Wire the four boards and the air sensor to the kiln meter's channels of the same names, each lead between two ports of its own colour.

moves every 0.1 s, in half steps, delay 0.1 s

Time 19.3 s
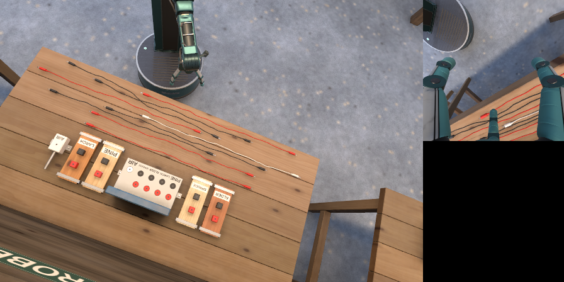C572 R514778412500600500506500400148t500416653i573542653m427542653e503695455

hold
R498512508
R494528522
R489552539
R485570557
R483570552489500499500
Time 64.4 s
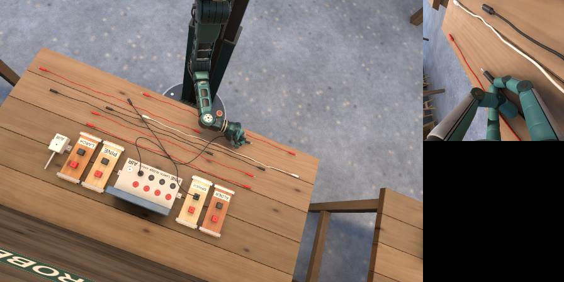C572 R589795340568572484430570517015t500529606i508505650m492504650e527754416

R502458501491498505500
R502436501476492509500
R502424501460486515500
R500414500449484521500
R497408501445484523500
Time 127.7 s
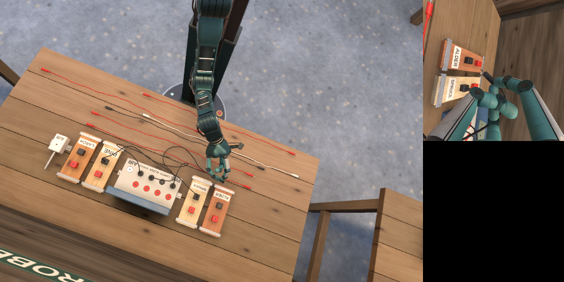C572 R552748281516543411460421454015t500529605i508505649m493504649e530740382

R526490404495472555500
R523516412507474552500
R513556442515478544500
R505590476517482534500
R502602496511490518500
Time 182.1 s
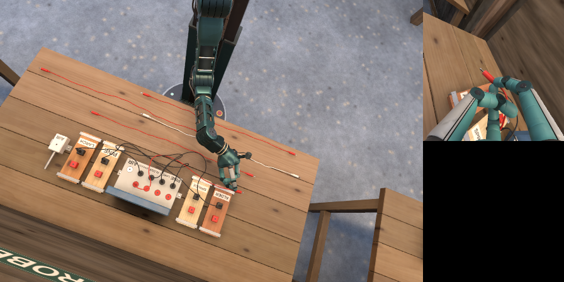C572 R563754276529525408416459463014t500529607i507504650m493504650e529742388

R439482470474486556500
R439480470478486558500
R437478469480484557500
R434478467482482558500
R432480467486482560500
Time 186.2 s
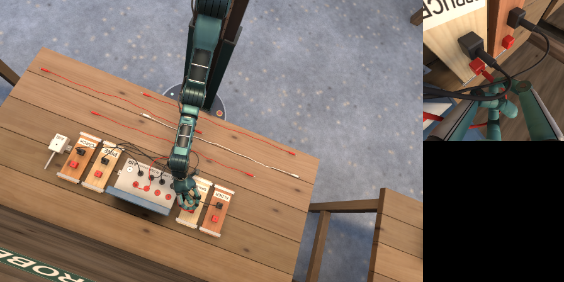C572 R525777258535549420525413458014t500529607i507504650m493504650e519728362

hold
hold
R500504500
R500508500
R500512500
R500516500
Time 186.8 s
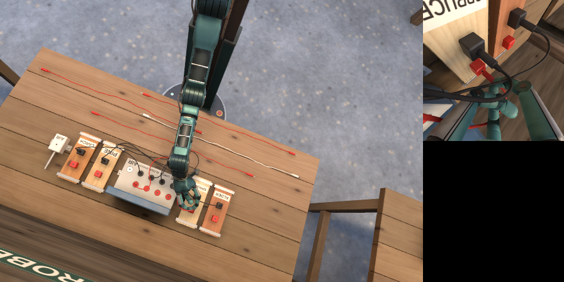C572 R525777258535548420525413458014t500530607i507504650m493504650e519728362

R500518500
R500520500
R500522500
R500522500
R500524500
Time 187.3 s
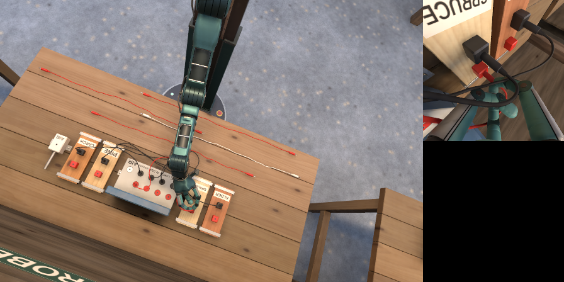C572 R525779258536547419525412459015t500529607i508505650m493504650e519728361

R500530500
R500532500
Rt500500499
hold
R499506493500500500500t500500501
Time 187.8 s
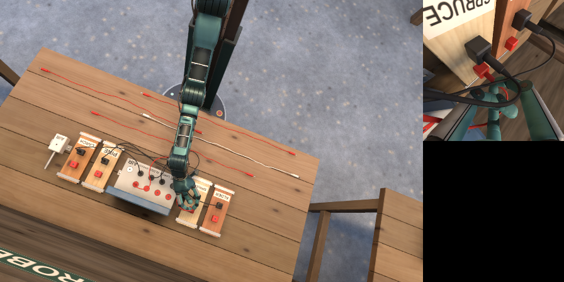C572 R524780258536546419524412460017t500530606i510506651m492505650e519727361

Rt500500501
R502506492502500501500
Rm508495495
hold
R500508496
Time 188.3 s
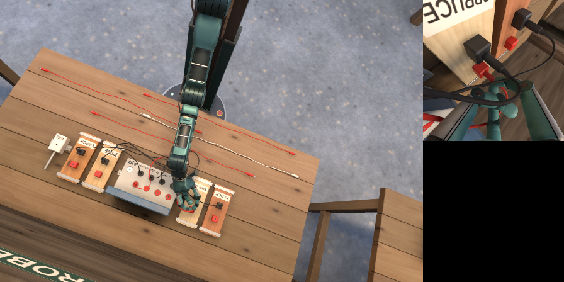C572 R524779258536546419525412460016t500530607i510506651m493504650e519728361

Rt500500498i508505499m491505499
Ri509505499
Ri509505499m491505499
Rt500500501i506504501m494504501
Ri499500502m499500503
Ri497498502m502499503
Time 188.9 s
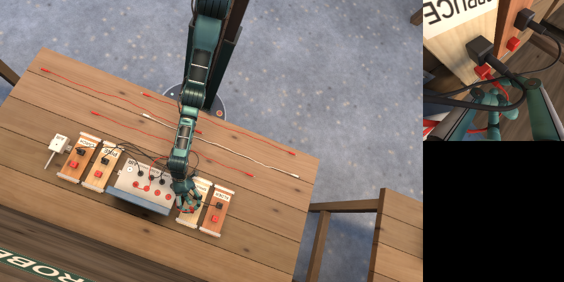C572 R524781257536547419525412460030t500530605i519511650m484509649e519727361

Ri495497502m503498503
hold
Ri498499501
hold
Ri498499500
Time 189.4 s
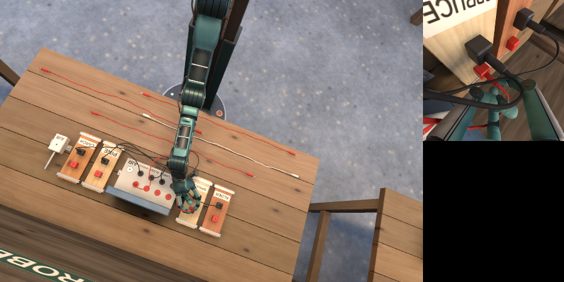C572 R524780257536547419525412460025t500530606i515508653m486508652e519727361

Ri497498500
hold
R497494505i497498499
R491480520
R482462540i497499498
R472444560i500500499
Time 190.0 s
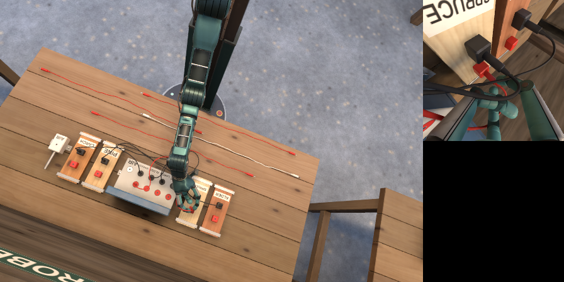C572 R523778260535547419525412460023t500530606i512507652m486508652e519731366

R472434571494508493500i502501500
R482436573484524477500
R508448570480534462500i502501501
R541464565483534450500
R567478555493528444500
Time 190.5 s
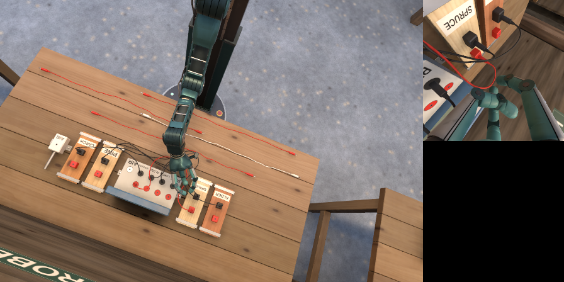C572 R519763276529535411506407465024t500530606i513508652m486508652e520740384

R579492543502524439500
R579500534509522436500
R576502531516518437500
R574502530519516438500
R573502529523514440500
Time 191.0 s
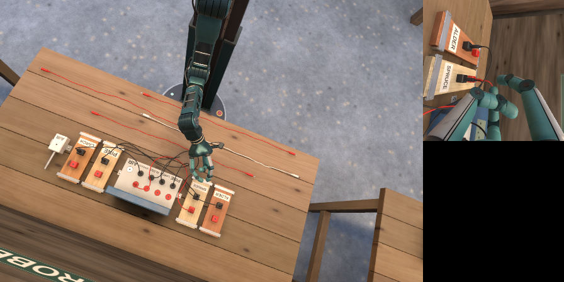C572 R540760288522525406445424466024t500530606i514508652m486508652e526746401

R571500528527512442500
R571500528530510443500
R569502527532510444500
R565502526536508446500
R563502525539506449500
